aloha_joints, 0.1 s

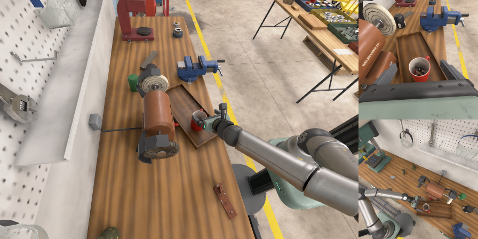R joints -58 54 -82 131 2 13 71, 447 -216 173, 17 -82 -55, -98 -21 0, 110. Torso joints 579. Camera 675 210 802, -13 -54 -83, -99 14 7
[-1.018, 0.939, -1.438, 2.287, 0.028, 0.232, 1.231, 1.00, 0.579]

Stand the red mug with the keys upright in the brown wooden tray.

done
